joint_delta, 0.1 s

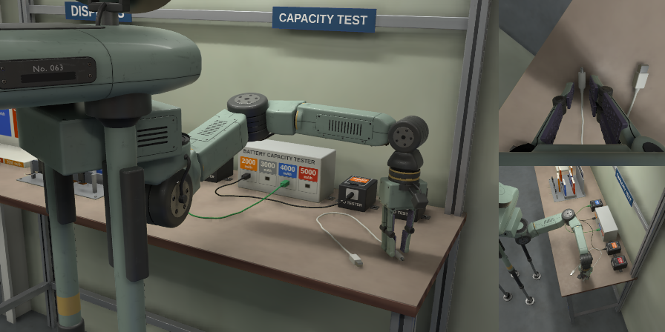R joints -28 103 89 98 77 89 46, 708 -192 877, 0 0 -100, -90 44 0, 26. Torso joints 618. Base. Camera -248 -858 1375, 60 75 -28, 78 -63 2

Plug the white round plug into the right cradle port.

R499495506507508491495500
